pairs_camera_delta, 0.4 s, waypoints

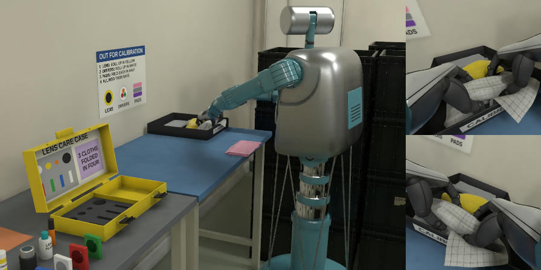R 54 -55 2536, -20 97 -10, -90 -15 40, 34, tips 15 23 124, 21 71 125, 4 72 125. L 28 -45 2483, 19 67 72, 90 17 -39, 38, tips 13 -20 124, 21 -72 125, 5 -75 125. Base. Camera 1462, 1 -97 -26

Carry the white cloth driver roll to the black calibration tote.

R: position x=-2 y=-14 z=-3 rotation rx=-0.1 ry=+0.1 rz=+0.0 grip=-15 thumb thumb_x=+2 thumb_y=+21 thumb_z=-5 index index_x=+0 index_y=-14 index_z=-3 middle middle_x=+0 middle_y=-8 middle_z=-2 | L: position x=-2 y=-10 z=-3 rotation rx=-0.5 ry=+0.2 rz=-1.0 grip=-15 thumb thumb_x=+3 thumb_y=-17 thumb_z=-3 index index_x=+0 index_y=+8 index_z=-1 middle middle_x=-1 middle_y=+5 middle_z=-1 | base forward=+0 left=+0 turn_left=+0.0
